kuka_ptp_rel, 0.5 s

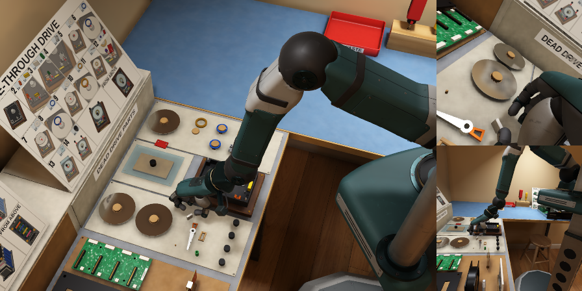R joints -59 59 111 -27 12, 318 468 20, -9 9 -99, 66 76 1, 12, tips 17 28 107, 18 65 108, 6 44 74. Torso joints 740. Base. Camera -340 606 1145, 59 -19 -79, -31 -95 0

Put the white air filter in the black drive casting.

PTP_REL {A1 -0.24, A2 0.63, A3 -0.44, A4 -0.17, A5 0.61}
GRIP(12.1)
